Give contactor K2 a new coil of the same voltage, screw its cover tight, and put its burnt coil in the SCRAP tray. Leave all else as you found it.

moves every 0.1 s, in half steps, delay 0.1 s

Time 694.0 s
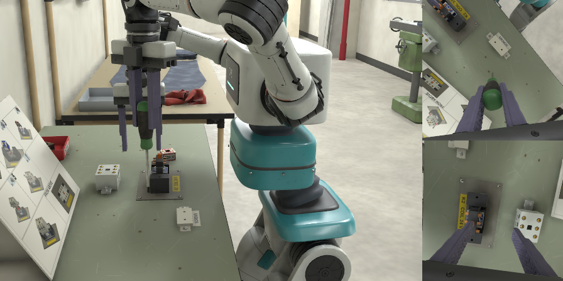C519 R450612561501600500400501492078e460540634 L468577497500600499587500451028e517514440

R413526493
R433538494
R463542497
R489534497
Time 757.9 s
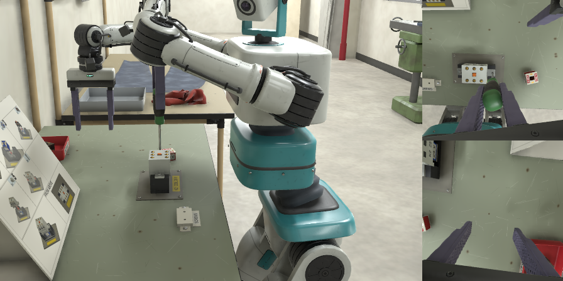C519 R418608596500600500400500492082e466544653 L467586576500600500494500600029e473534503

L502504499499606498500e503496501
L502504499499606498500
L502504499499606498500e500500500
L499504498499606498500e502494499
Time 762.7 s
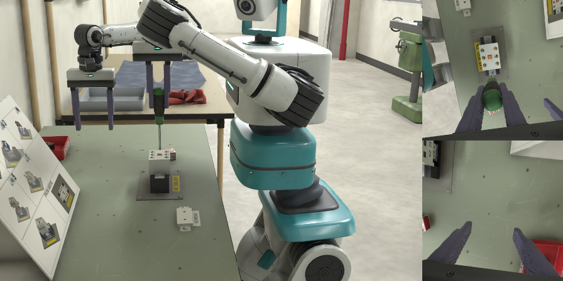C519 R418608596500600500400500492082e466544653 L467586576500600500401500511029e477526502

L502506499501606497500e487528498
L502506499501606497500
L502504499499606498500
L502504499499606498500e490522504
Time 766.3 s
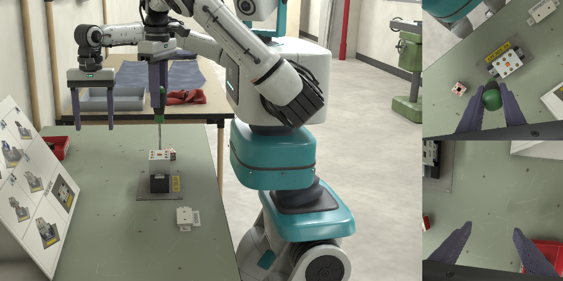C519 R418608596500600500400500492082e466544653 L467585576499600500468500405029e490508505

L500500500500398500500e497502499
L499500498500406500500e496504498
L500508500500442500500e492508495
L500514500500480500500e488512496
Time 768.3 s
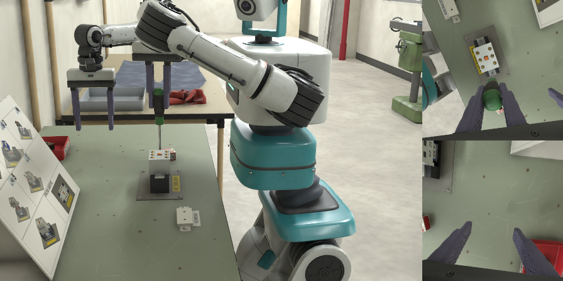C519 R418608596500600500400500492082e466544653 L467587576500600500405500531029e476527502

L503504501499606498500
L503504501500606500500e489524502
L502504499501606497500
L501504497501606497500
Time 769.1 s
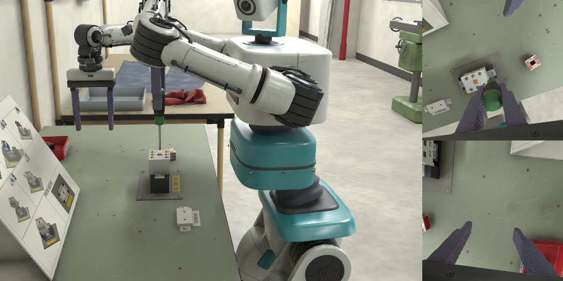C519 R418608596500600500400500492082e466544653 L467587576500600500533500594029e473534503

L501504497499606498500e500500500
L499504498499606498500e502494499
L499504498499598498500
L501498497
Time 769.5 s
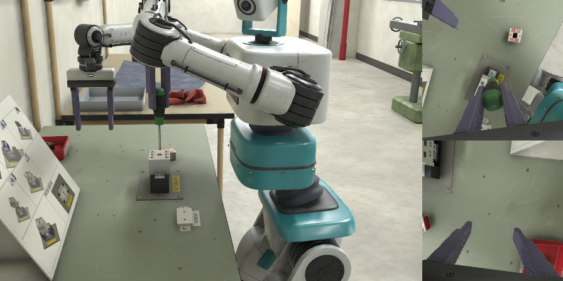C519 R418608596500600500400500492082e466544653 L467587576500600500590500544029e473535503

L502490499498502501500
L502490499498452501500e508480502
L500496500500416500500e509478499
L500500500500400500500
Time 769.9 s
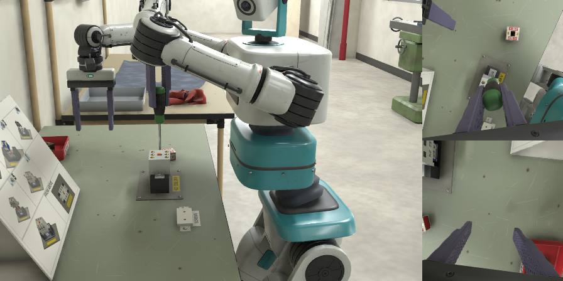C519 R418608596500600500400500492082e466544653 L467585576500600500573500569029e474532503

L500500500500398500500e508480497
L501498502500398500500
L500498500500398500500e511476498
L500500500500398500500
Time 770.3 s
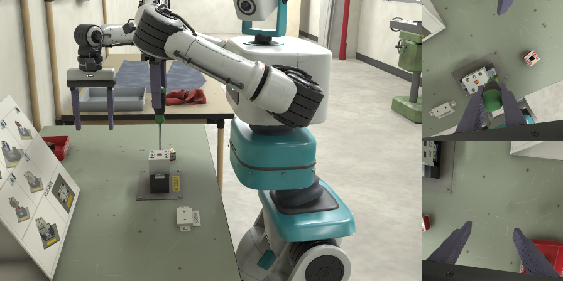C519 R418608596500600500400500492082e466544653 L467585576500600500503500600029e476528502

L502500499500398500500e513474499
L501500502500398500500
L501498502500398500500
L500498500500398500500
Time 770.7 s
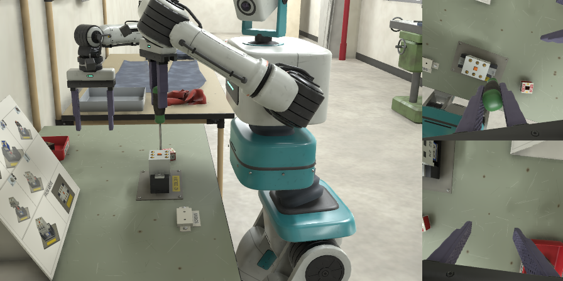C519 R418608596500600500400500492082e466544653 L467585576501600500431500573029e478523502

L500500500500398500500
L500500500500398500500e515474502
L498500501500398500500
L500500500500398500500e520472506
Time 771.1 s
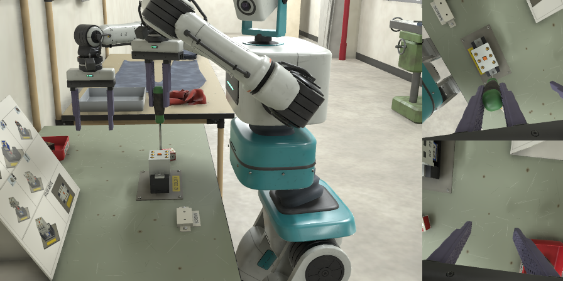C519 R418608596500600500400500492082e466544653 L467585576500600501401500512029e481519502

L500500500500398500500
L500498500500398500500e524470509
L500498500500398500500
L500498500500398500500e526470512
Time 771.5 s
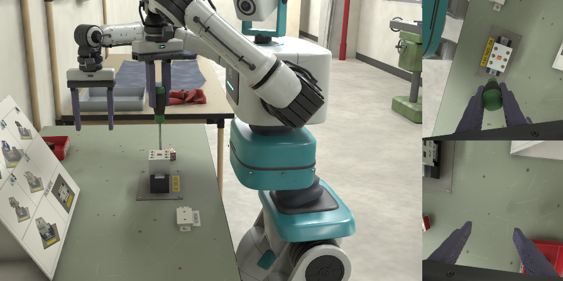C519 R418608596500600500400500492082e466544653 L467585576499600501428500431029e487511503

L500500500499398498500
L500500500500398500500e515486509
L499500498500400500500e508492502
L499500498500400500500e500500500
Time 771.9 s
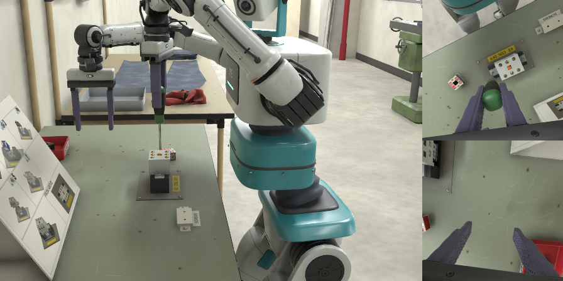C519 R418608596500600500400500492082e466544653 L467585576500600500497500400029e491507505

L500500500500404500500
L500508500500440500500
L500512500
L500510500500498500500
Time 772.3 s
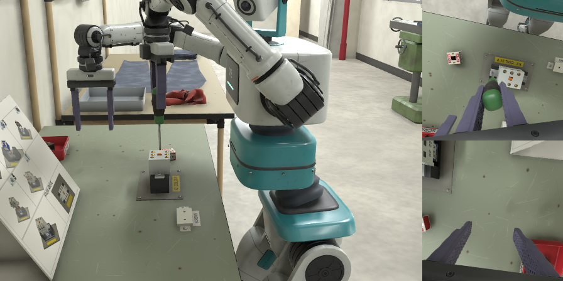C519 R418608596500600500400500492082e466544653 L467586576499600500542500409029e491507506

hold
hold
L500506500500544500500
L500506500500590500500
L500506500500604500500e470532486
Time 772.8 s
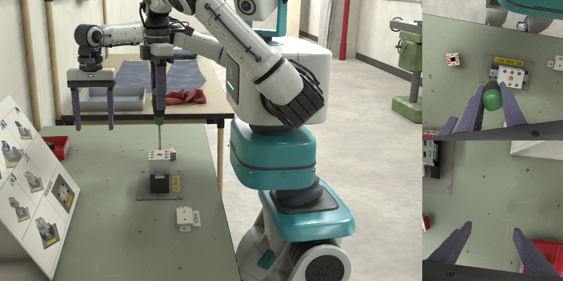C519 R418608596500600500400500492082e466544653 L467587576499600500520500402029e488510504

L500506500502606499500
L500506500502606499500e473530491
L501506502499606498500
L501506502499606498500
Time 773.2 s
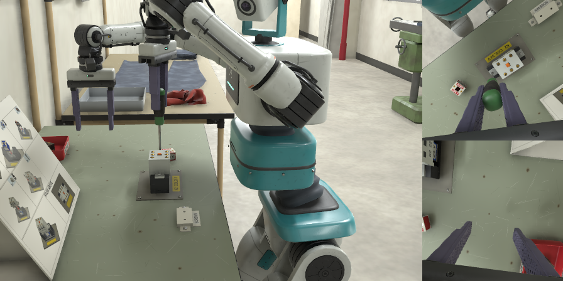C519 R418608596500600500400500492082e466544653 L467587576499600500445500417029e483516503

L500506500501606497500e477532493
L500506500501606497500
L502506499502606499500
L502506499501606497500e482530497
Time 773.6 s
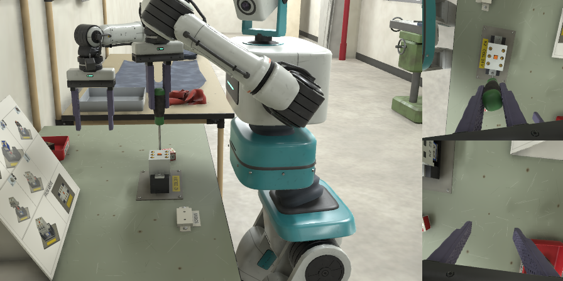C519 R418608596500600500400500492082e466544653 L467587576499600500402499481029e478523502

L500506500501606497500
L502506499501606497500
L502504499499606498500e487528501
L502504499499606498500
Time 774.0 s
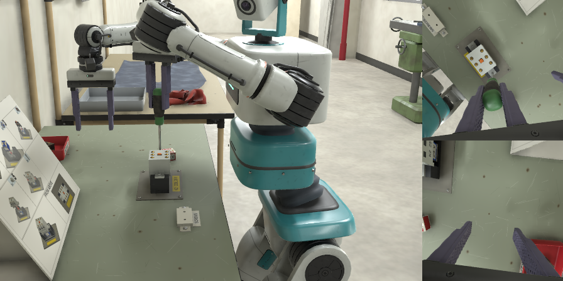C519 R418608596500600500400500492082e466544653 L467587576500600500418499557029e475528502

L502504499499606498500e489526502
L502504499499606498500
L501504497499606498500e490524504
L501504497499606498500
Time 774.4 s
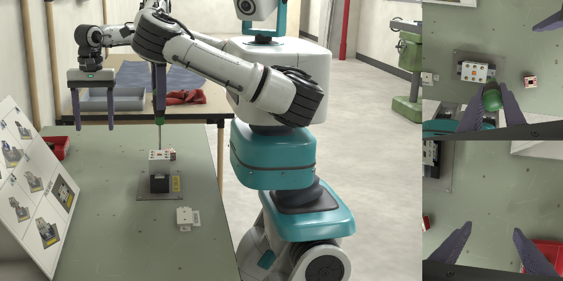C519 R418608596500600500400500492082e466544653 L467587576499600500484500599029e473533502

L499504498499606498500e497508502
L499504498499606498500e501496502
L499504498499606498500
L499504498499606498500e495516503
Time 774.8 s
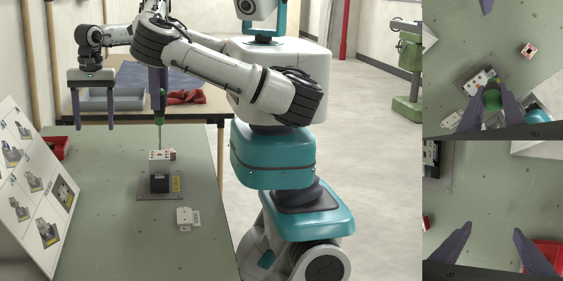C519 R418608596500600500400500492082e466544653 L467587576500600500559500581029e473535503

L499504498499598498500
L499498498499554498500
L501492497499502498500
L502490499500452500500
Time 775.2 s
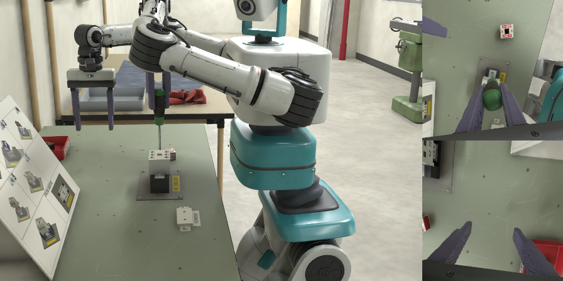C519 R418608596500600500400500492082e466544653 L467586576500600500591500541029e472536503

L500494500498416501500e507478500
L500498500498400501500
L500500500500398500500e509478495
L501500502500398500500
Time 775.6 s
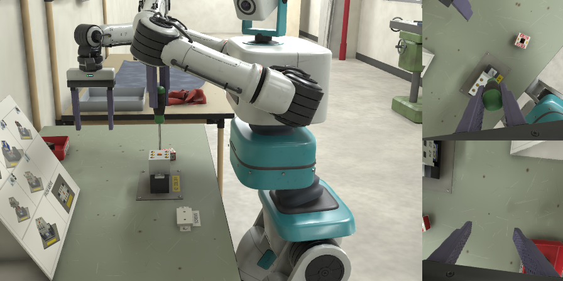C519 R418608596500600500400500492082e466544653 L467586576500600499549501587029e474532503

L500500500500398500500
L501500502500398500500e511476495
L500500500500398500500
L500498500500398500500
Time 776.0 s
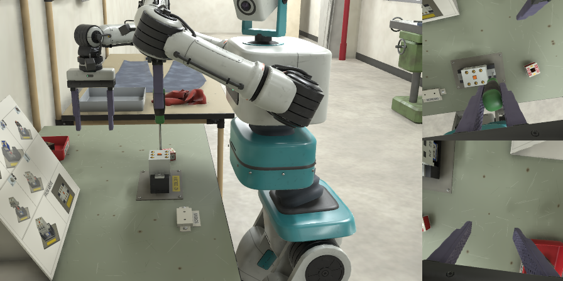C519 R418608596500600500400500492082e466544653 L467586576501600500474500596029e476527502

L500498500500398500500e513474499
L500500500498398501500
L501498502498398501500
L501500502500398500500
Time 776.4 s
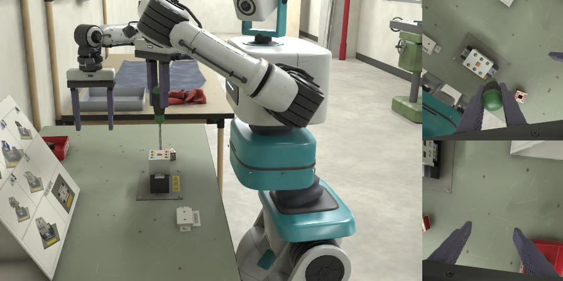C519 R418608596500600500400500492082e466544653 L467586576500600500413500549029e479522502

L500500500500398500500
L499498498500398500500e516474499
L500500500500398500500
L498500501500398500500e521472503
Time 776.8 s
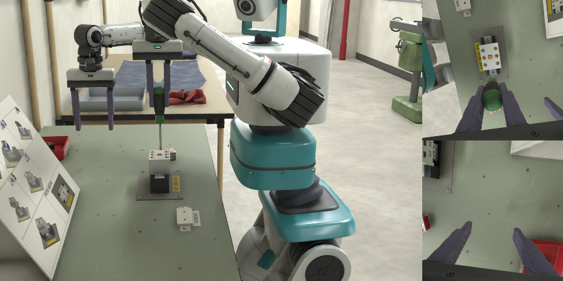C519 R418608596500600500400500492082e466544653 L467585576500600500404500473029e482517502

L498500501500398500500
L500498500500398500500e526470508
L502500499500398500500
L500500500500400500500e528470511
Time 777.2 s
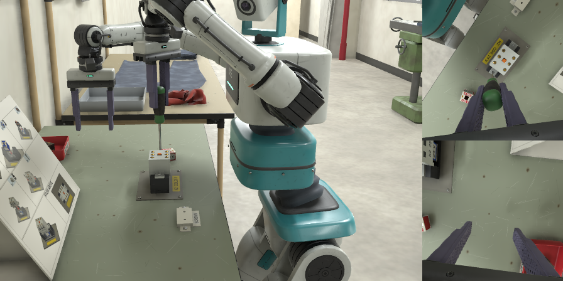C519 R418608596500600500400500492082e466544653 L467585576500600500451500413029e487511504

L500498500500400500500
L500498500500398500500e510490505
L499502498500404500500
L499510498500442500500e501500502
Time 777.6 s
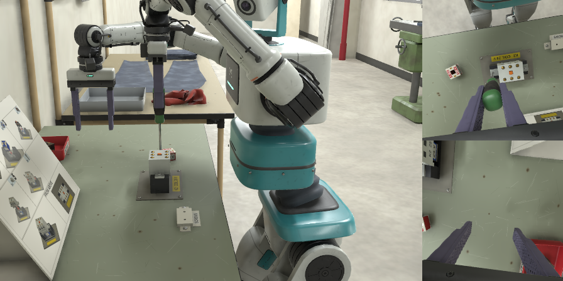C519 R418608596500600500400500492082e466544653 L467585576500600500517500401029e491507505

L500516500500480500500e496504500
L500512500e496504500
L500510500e497504499
Le497504499
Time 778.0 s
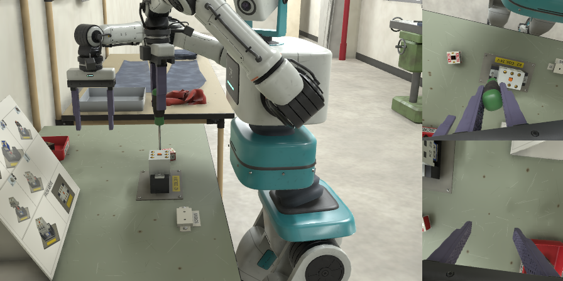C519 R418608596500600500400500492082e466544653 L467587576499600500542500409029e491507506

hold
L500510500500508500500
L500510500500546500500
L500510500500586500500
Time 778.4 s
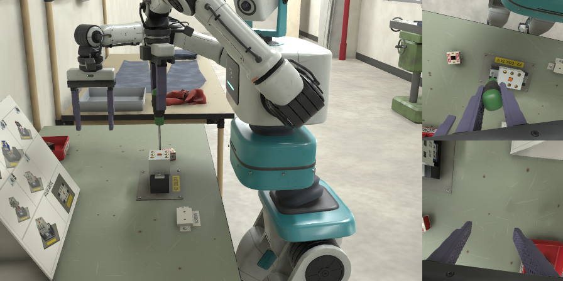C519 R418608596500600500400500492082e466544653 L467587576499600500536500407029e489509505

L500510500500602500500e471530487
L498510501502604499500e473530491
L498510501501606497500e473532491
L501510502502606499500e473534491
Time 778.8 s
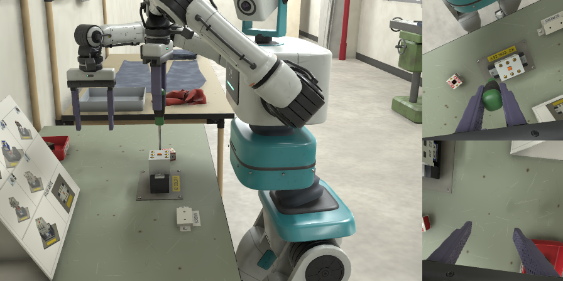C519 R418608596500600500400500492082e466544653 L467587576499600500463500407029e484515503

L501510502502606499500e474534492
L501510502502606499500e475534494
L501510502501606497500e478534495
L500510500501606497500e478534495
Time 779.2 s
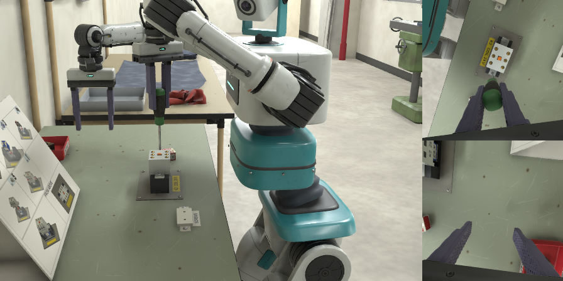C519 R418608596500600500400500492082e466544653 L467587576499600500408499462029e480521502

L502510499501606497500e479534497
L502510499501606497500e482534497
L502510499501606497500e483534499
L502510499501606497500e484532501
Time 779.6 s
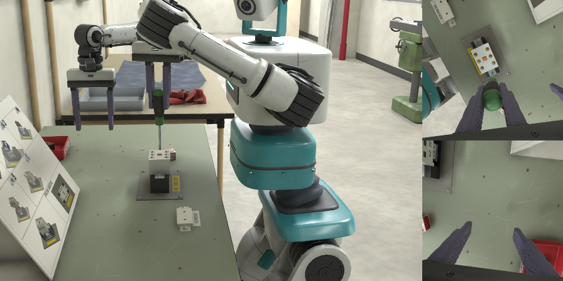C519 R418608596500600500400500492082e466544653 L467587576500600500408499539029e476527502

L502510499501606497500e486530500
L502510499499608498500e488528503
L502510499499608498500e489528505
L502510499499604498500e489528505
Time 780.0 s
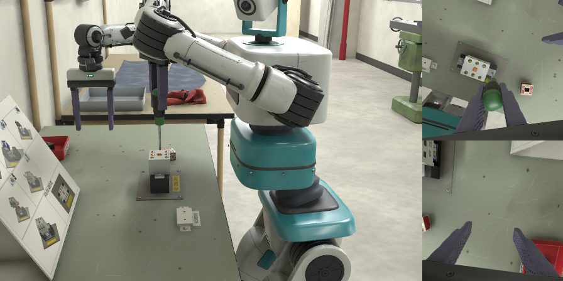C519 R418608596500600500400500492082e466544653 L467587576500600500454499589029e474530502

L502510499499590498500e490524504
L502510499499574498500e492520503
L501510497499566498500e493518504
L499510498499566498500e498504501
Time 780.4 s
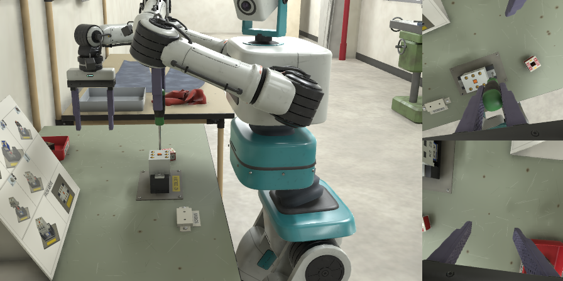C519 R418608596500600500400500492082e466544653 L467587576499600500516500599029e473534502

L499510498499566498500e503492501
L502510499499566498500e500500500
L502510499499566498500e497510502
L502510499497564499500
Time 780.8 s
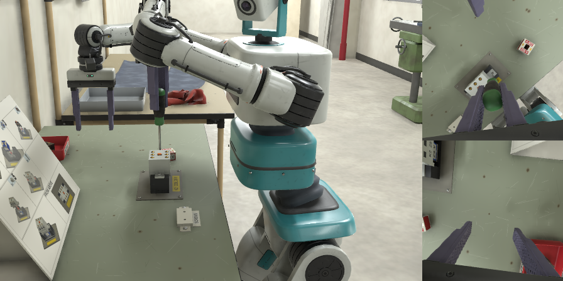C519 R418608596500600500400500492082e466544653 L467587576500600500561500579029e473534502

L502510499499544498500
hold
hold
hold
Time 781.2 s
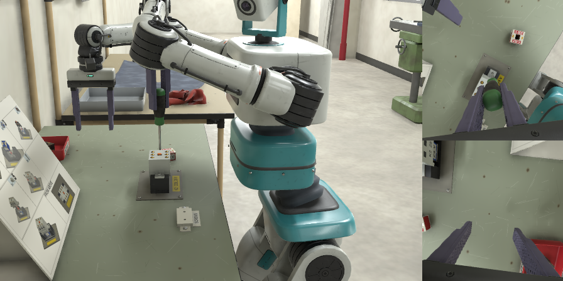C519 R418608596500600500400500492082e466544653 L467587576500600500576500564029e473535503

L500504500499498498500
R500500500 L502498499499490498500
R510492496494500499500 L502490499499492498500
R522482494487500498495 L501480497
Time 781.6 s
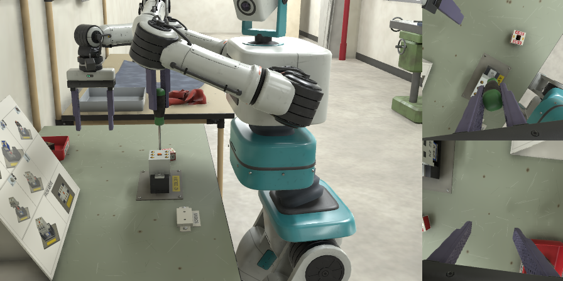C519 R418608596500600500400500492082e467544653 L467587576500600500574500567029e473535503

R534472491477500498500 L500468500e512470504
R546462488468500498490 L497462499500498500500e518458498
R559454485465500496500 L488468491508488502500e509474473
R565448483465498496485 L476482484520474502500e498498440
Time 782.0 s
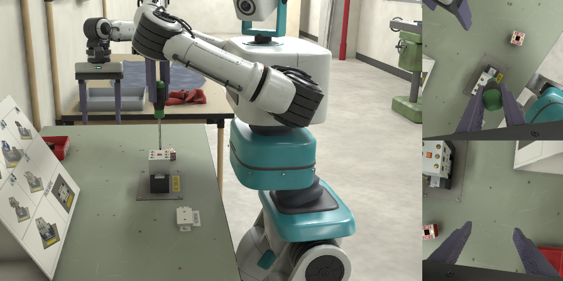C519 R427601593501598480400500492073e475545665 L467580576500600500572499569029e475529501

R564446482465498496500 L467506481540452496500e490528396
R566444481464500494496 L466528483556432491500e491558360
R567444482464500494500 L472530489562426483500e502576355
R565446483465498496496 L478522495562430475500e516580370
